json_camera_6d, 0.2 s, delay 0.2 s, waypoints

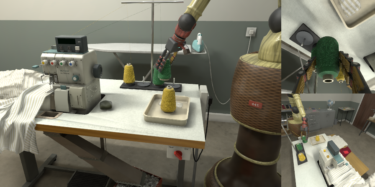R 132 -153 1213, -32 67 67, -76 24 -60, 65. Base. Camera 1246, -1 -93 -38
{"arm": {"position": [0.132, -0.153, 1.213], "rotation": [0.563, 0.705, -0.432, -0.761, 0.238, -0.603], "gripper": 0.065}, "base": [0.000, 0.000, 0.000]}

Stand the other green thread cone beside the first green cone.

{"arm": {"position": [0.167, -0.169, 1.255], "rotation": [0.546, 0.714, -0.438, -0.778, 0.237, -0.582], "gripper": 0.050}, "base": [0.000, 0.000, 0.000]}
